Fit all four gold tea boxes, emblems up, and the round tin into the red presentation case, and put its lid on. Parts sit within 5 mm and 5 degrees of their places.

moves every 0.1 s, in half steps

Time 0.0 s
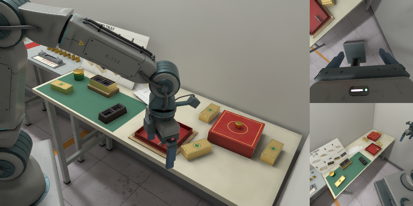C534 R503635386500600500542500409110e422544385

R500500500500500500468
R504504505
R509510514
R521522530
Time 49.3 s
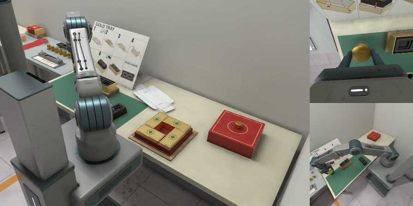C534 R393670590500600500581500441058e421590509

R594464407
R599484400
R601496400
R603498399
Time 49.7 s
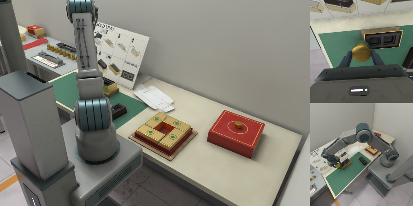C534 R410665573500600500581500441058e432567494

R603498399
R601500400
R601500400
R601498400
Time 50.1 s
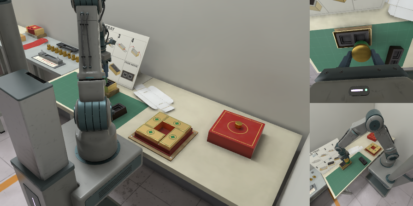C534 R431665552500600500581500441058e442555479

R601498400
R599498400
R599500400
R599498400
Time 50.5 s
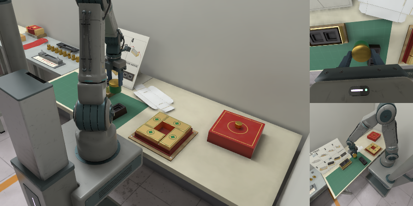C534 R454665530500600500581500441058e450548465

R601498400
R601498400
R599500400
R600500402
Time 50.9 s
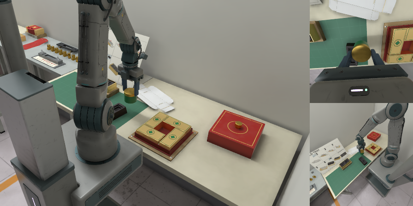C534 R475665509500600500581500441058e454544451

R602498401
R602498401
R601500400
R598504403
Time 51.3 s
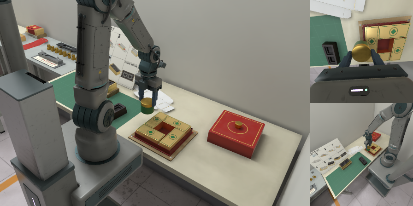C534 R495665489499600500581500441058e457543443

R590508414
R576516427
R552522451
R530522475
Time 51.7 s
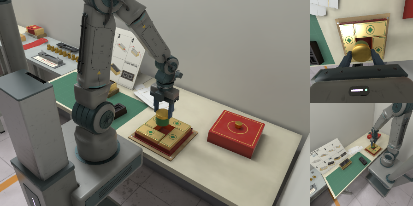C534 R509668475499600500581500441058e462543444

R512514492
hold
hold
hold
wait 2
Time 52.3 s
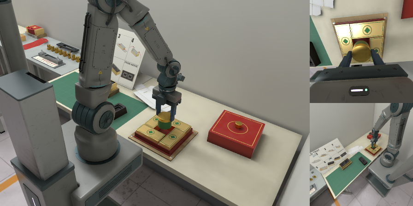C534 R511670473500600499581500441058e463544445

hold
R500508500
R501518502
R501528502
R500532500e517510532
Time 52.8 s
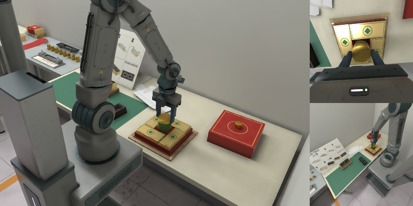C534 R512673473500600499581500441058e465545448

R500530500e514510531
R498526501
R500524500
R499522498
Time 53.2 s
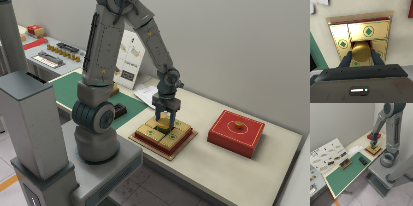C534 R511679473500600499581500441058e469547454

R500520500
R500516500
R500510500
hold
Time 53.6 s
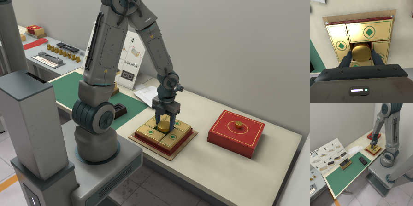C534 R511683473500600500581500441058e471548456

hold
R500500500500500500514
hold
hold
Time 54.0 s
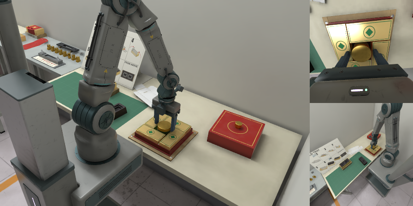C534 R511683473500600500581500441072e471548456

hold
R500498500
R500488500
R502476499
R509452500
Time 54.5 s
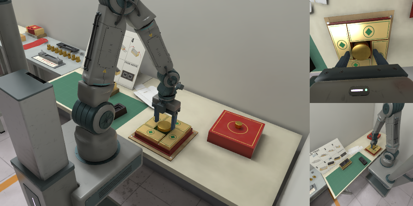C534 R512680473500600500581500441072e470547454

R521434501
R551434500
R579448498500498500500
R601470499500496500500
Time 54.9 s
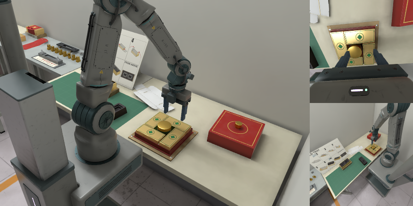C534 R523667473500600500581500442072e467545449

R606486499
R608498500500496500500
R610500499500496500500
R610502499500496500500
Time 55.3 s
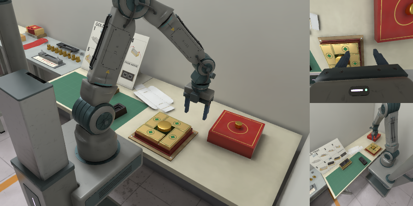C534 R545666473499600500583500444072e479550456

R609500497500496500500
R608502500502496499500
R608500500501496497500
R608500500
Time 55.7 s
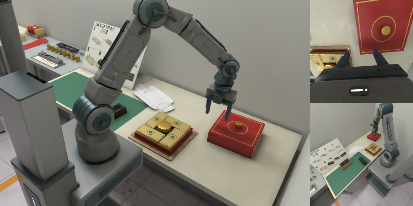C534 R568666473500600500585500447072e494559461

R607500498500498500500
R599502500500498500500e567554515
R586502499
R563500502
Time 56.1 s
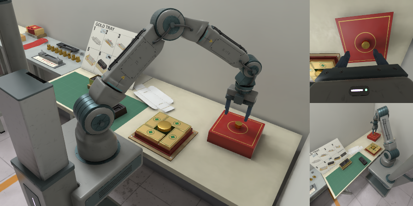C534 R587666473499600500585500447072e507569464

R541500498
hold
R504500500
hold
hold
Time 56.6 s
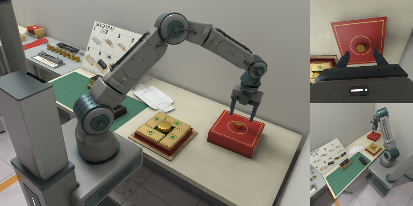C534 R590666473500600500585500447072e511573463

hold
R498510501
R497524504
R497546504500498500500
R499558503
